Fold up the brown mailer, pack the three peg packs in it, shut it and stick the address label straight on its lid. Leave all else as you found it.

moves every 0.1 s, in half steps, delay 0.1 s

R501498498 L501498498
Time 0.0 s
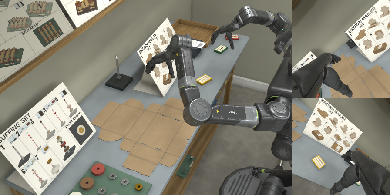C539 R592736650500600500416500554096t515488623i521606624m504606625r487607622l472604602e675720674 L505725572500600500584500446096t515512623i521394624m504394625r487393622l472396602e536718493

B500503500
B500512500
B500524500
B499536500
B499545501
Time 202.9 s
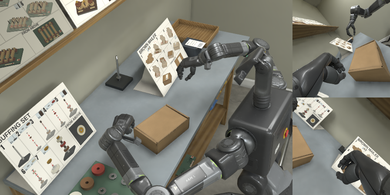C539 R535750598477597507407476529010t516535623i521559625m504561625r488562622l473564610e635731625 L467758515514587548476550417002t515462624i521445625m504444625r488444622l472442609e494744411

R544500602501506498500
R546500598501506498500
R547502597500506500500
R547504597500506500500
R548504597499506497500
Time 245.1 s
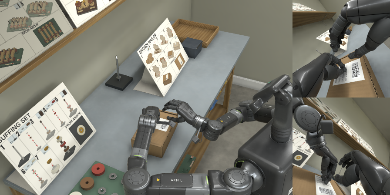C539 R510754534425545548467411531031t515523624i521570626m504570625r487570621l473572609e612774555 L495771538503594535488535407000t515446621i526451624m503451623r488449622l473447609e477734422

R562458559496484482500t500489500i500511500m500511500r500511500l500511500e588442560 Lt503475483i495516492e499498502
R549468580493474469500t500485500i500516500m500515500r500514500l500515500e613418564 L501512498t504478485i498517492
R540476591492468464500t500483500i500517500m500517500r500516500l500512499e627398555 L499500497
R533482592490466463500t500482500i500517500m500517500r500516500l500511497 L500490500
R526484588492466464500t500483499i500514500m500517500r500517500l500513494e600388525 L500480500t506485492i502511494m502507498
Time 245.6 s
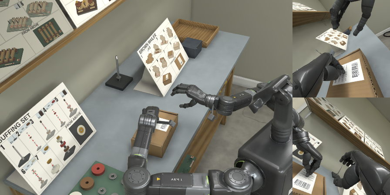C539 R523746550428561534446421527063t515508625i521586626m504586626r487585622l472589609e636756569 L495771538504594534489534407000t511442618i519454623m502451623r488449622l473447609e477733422

R523486582493468467500t500485498i500514498m500515499r500515500l500512495e575390512 L507476495t504493497i502507496m502505499
R520488574492474471500r500510500 L528482485t503501502i504501499m502503500
R517488563492478476500m500504500l499507496 L547492479t501508504i504496501m501500500
R511492548494482481500 L556506475t499511505i501496502m500499501
R508492536496488487500 L552514478t498511504m500499501
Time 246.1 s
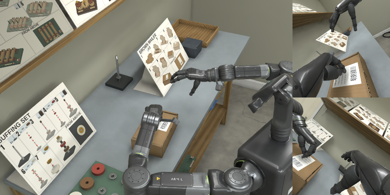C539 R529744569443581511420442514096t515488623i521605624m504606625r487606622l473601604e653731572 L500767536504594534489534407000t514443620i523453622m503451625r488449622l473447609e477731421

R504496518497494494500 L532518487i501498501
L512520495t497512503i501498501
L501522498m500498500
L501522498t497511503i501498501
Lt496509503m500498501
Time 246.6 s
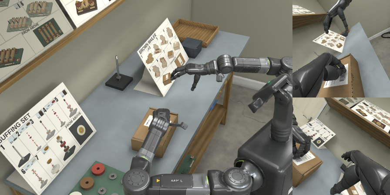C539 R530743574447585506416447511096t515487623i521606624m504606625r487607622l473601604e654727572 L507771533504594534489535407000t514445620i524452624m503452624r488449622l473447609e477734420

L500520496i502498501m500499502
hold
R500500500 Lt496510503
Li501498501
hold
Lt495509503
Lt495509503i501498501
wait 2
R499498497 Li501498501
R498498495
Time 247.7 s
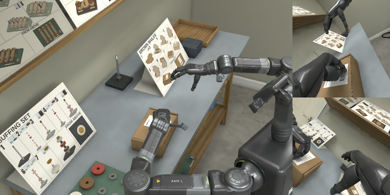C539 R530744574447585506416447511096t515487623i521606624m504606625r487607622l473601604e653727572 L507771533503594535488535407000t514445620i526452624m503451624r488449622l473447609e477734420

hold
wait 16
Lt495509502
Li501499501
hold
hold
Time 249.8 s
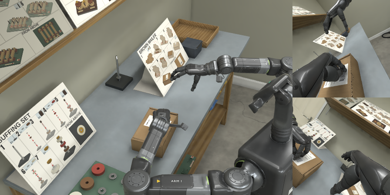C539 R530743574447585506416447511096t515487623i521606624m504606625r487607622l473601604e653727572 L507771533503594535488535407000t515446619i526451625m503451624r488449622l473447609e477734420

hold
L500520496
hold
Lm499498502
L500516496
L500504496t495508503
L500492496
L499480497
L499460493t495509503i501498500m499497502r499498501l499499500e500476496
